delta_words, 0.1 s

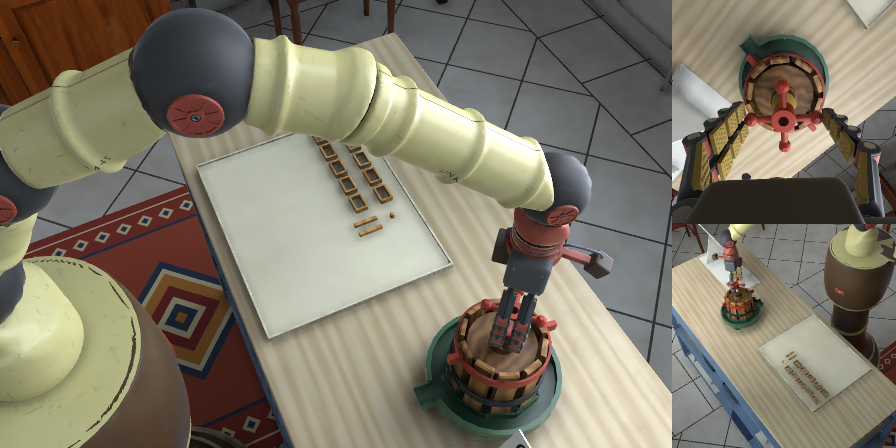R 211 905 498, 0 100 0, 35 0 94, 94. Base. Camera 1163, -4 81 59, 100 5 0

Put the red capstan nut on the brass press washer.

R down 1 tipaway 0 close 11 B500500500
